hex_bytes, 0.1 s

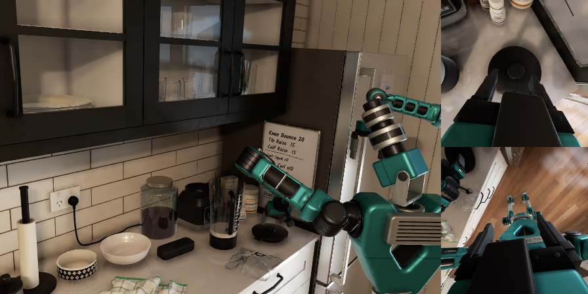R 543 341 1342, 0 100 0, 100 0 9, 94. L 260 693 1529, -13 80 58, 98 0 21, 68. Camera 781, 1 25 97, 100 -6 0

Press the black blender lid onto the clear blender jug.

8008008008008008000007FB80C88E7BD81986446D
